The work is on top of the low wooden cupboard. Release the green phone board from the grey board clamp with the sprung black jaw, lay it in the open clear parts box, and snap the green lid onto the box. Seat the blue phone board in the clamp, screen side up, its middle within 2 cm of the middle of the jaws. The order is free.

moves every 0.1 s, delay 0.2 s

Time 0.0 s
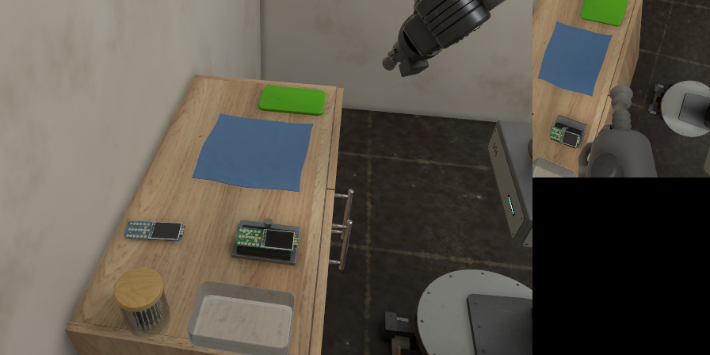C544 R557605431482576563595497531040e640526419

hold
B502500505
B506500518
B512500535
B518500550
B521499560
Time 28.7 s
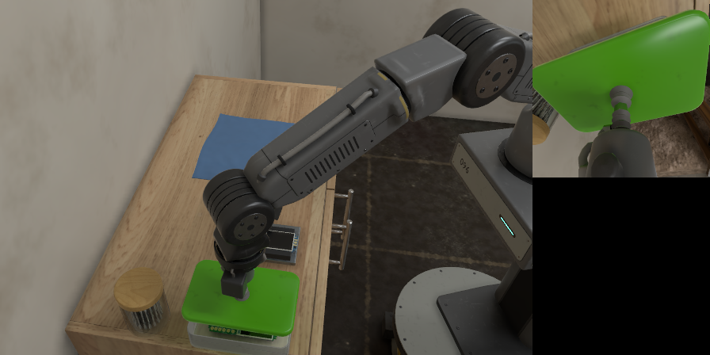C544 R494657346500600500597500475000e568578384

hold
hold
R501504500
R501508500
R500513500
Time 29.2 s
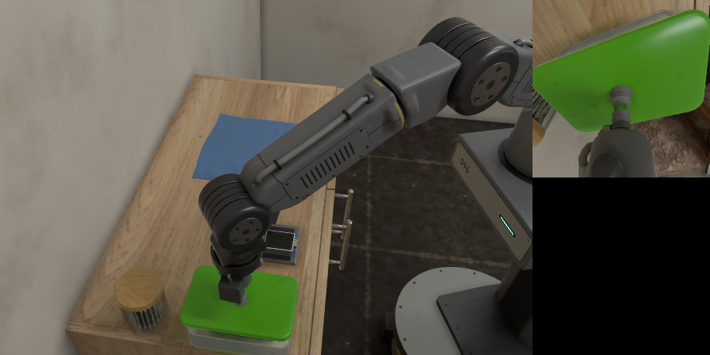C544 R494657346500600500597500475000e567579383

R500515500
R500513500
R500510500
R500506500
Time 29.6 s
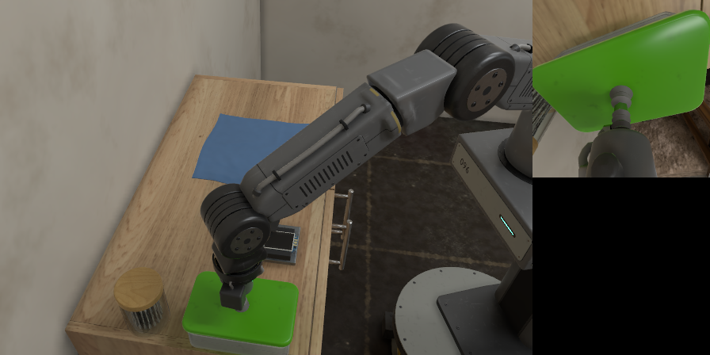C544 R494663346500600500597500475000e566582383

R500504500
R500505500
R500506500
R500508501
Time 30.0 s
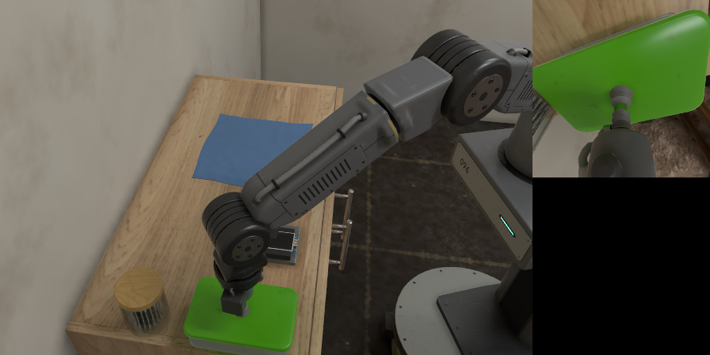C544 R494666346500600500597500475000e566583383

R500511501
R500514501
R500516500
R500515500
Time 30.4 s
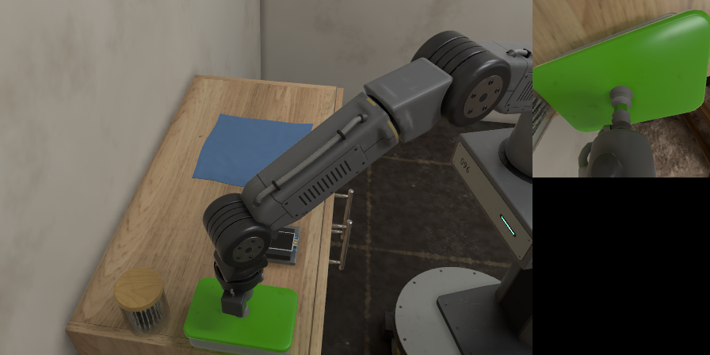C544 R494667346499600499597501475000e566584383

R500514500
hold
hold
R500508500
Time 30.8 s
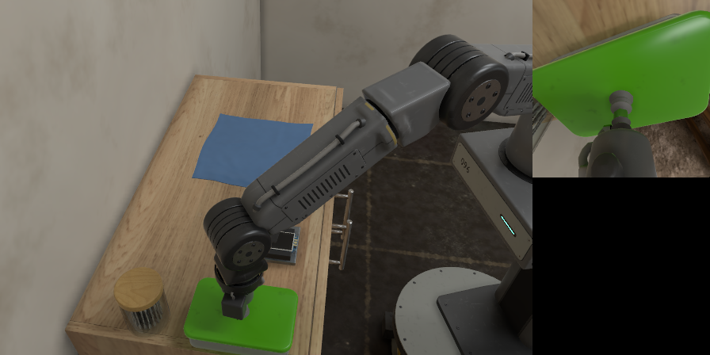C544 R494668346499600499597501475000e566585383

R500504500
R500501500
R500498500
R500496500
R500496501
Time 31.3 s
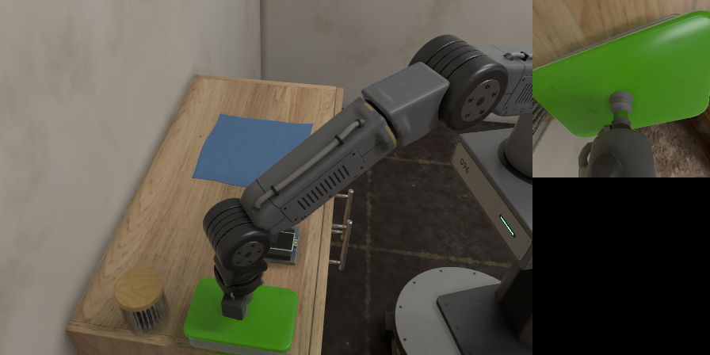C544 R494668346500600500597500475000e566584383

R501498501
R500499500
hold
R500500500
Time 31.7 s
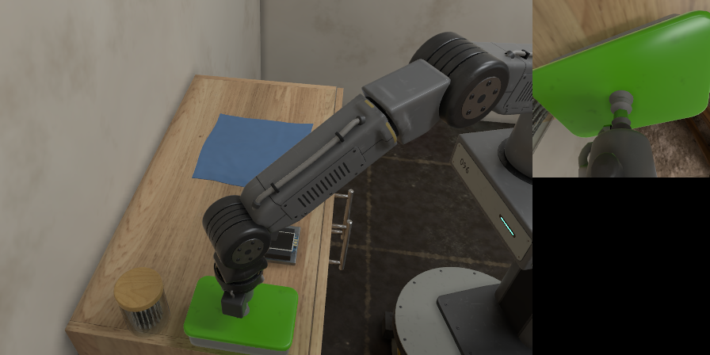C544 R494667346500600500597500475000e566583383

hold
R500501500
R500503500
R500503500
R500502500500499500530
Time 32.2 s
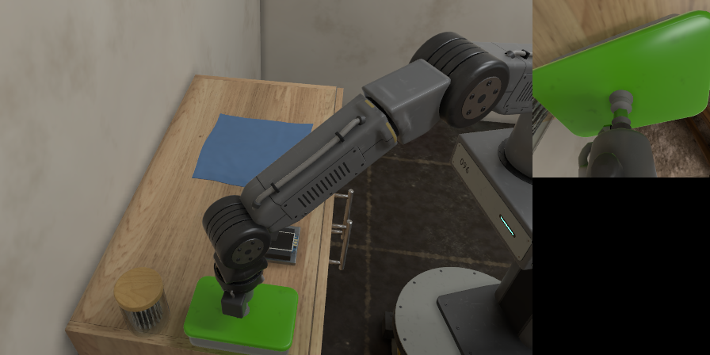C544 R494667346500600500597500475000e566584383

R500502500
hold
hold
hold
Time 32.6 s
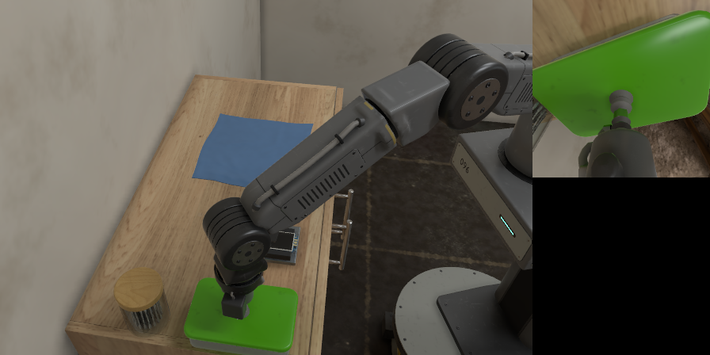C544 R494668346500600500597500476040e566584383

hold
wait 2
R500497500
R500491500
R501484500501500504500
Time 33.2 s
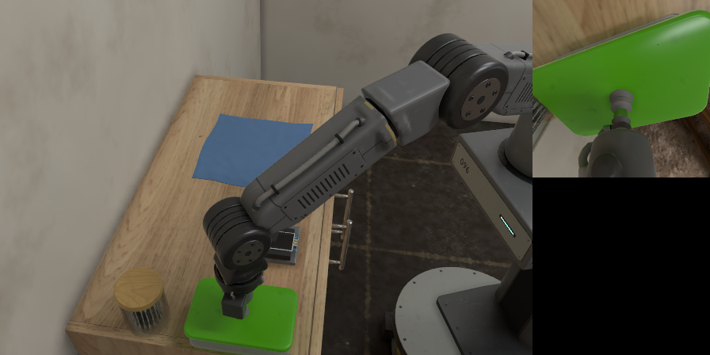C544 R494668346500600500597500476040e566583383

R501477501501500509500
R502474501501500513500
R503477502502501517500
R505479502502500519500
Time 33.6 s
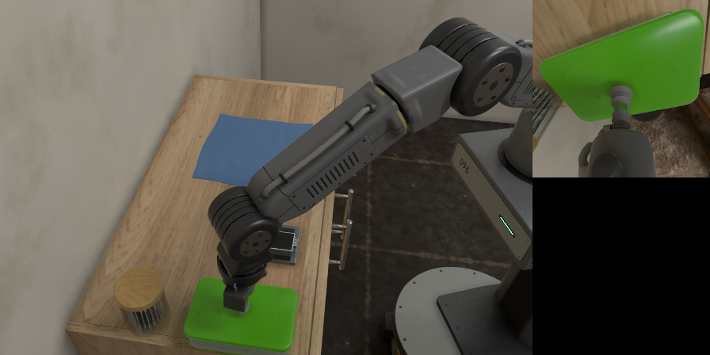C544 R494658347488599501596512476040e571572382

R507479503502500519500
R508480504501500518500
R509482504502500518500
R510483505502500519500
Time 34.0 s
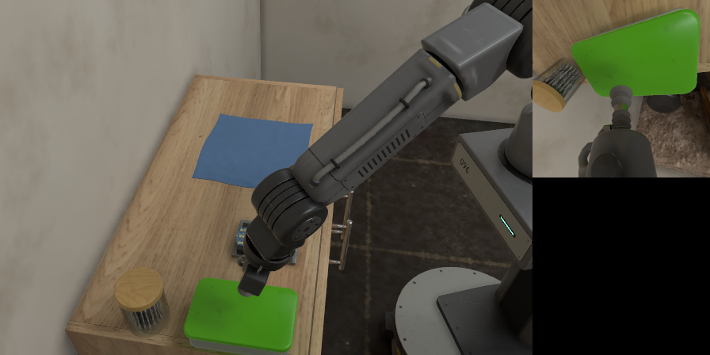C544 R497650348463593503590537476040e584558379

R511483505502500519500
R512483506502500519500
R512485506502500519500
R512486506502501518500
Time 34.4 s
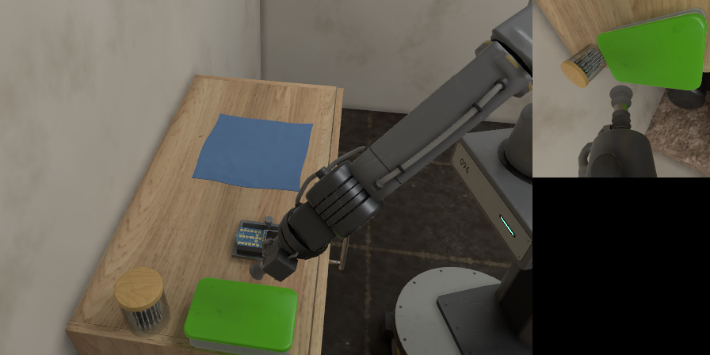C544 R501642350438579505576561477040e602552369

R511486506502501516500
R508489504502500512500
R505493502501500508500
R502497501
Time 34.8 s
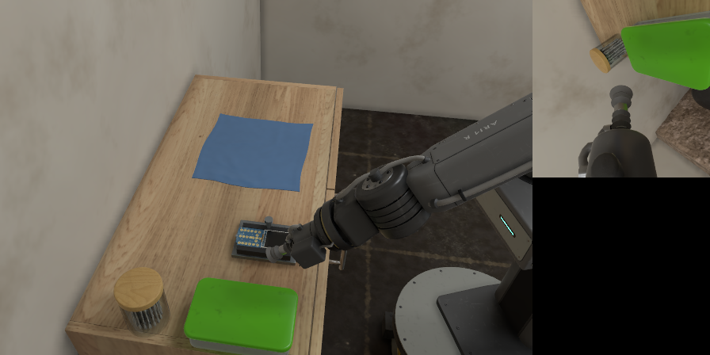C544 R507636353421561506558578479040e620559354

hold
hold
R499500500500500501500
hold
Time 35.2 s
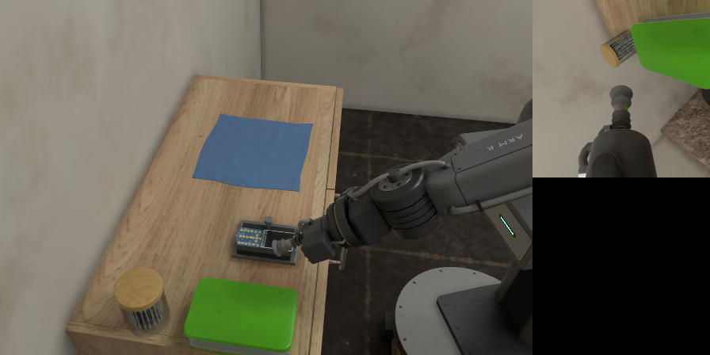C544 R508635353418557507555581479040e623561352

hold
hold
hold
hold
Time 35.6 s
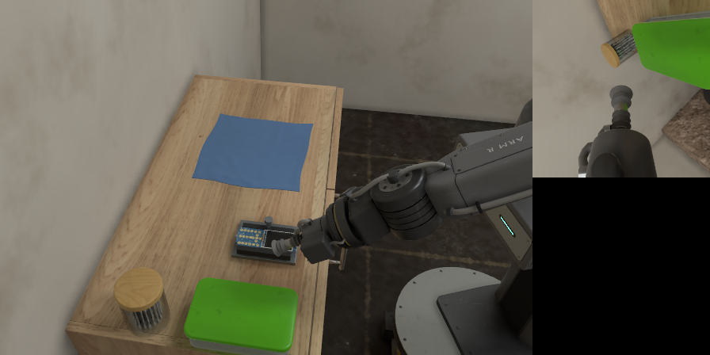C544 R507635353417556507554582479040e623562352

hold
hold
hold
hold
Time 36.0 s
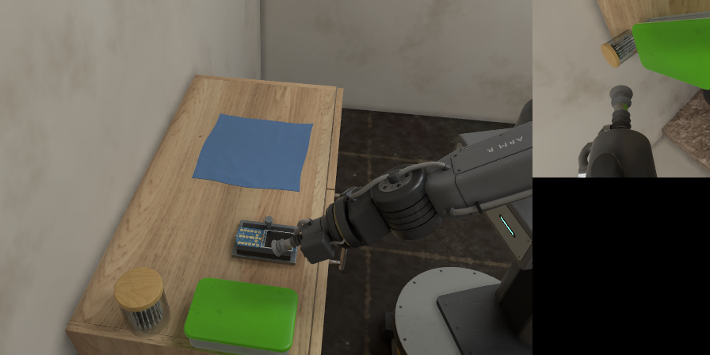C544 R507635353417556507554582479040e623562352

hold
hold
hold
hold
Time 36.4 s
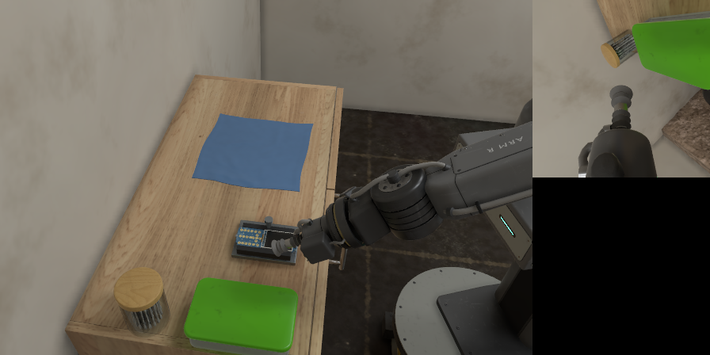C544 R507635353417556507554582479040e623562352

done
